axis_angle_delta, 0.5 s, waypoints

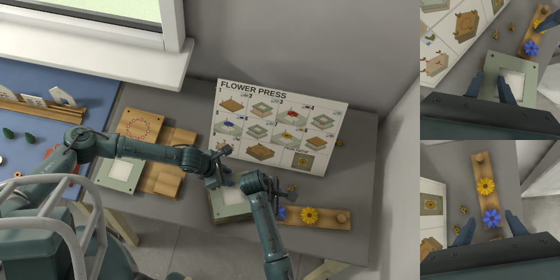R 475 -342 94, 15 -44 -88, -94 -33 0, 65. L 503 -161 74, 28 -48 -83, -82 -58 6, 34. Base. Camera 42 -307 1358, 39 18 -90, 42 -91 0

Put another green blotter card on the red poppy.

right position: 0.0 0.0 0.0
left position: 0.1 0.1 -0.7; gripper: 3.1
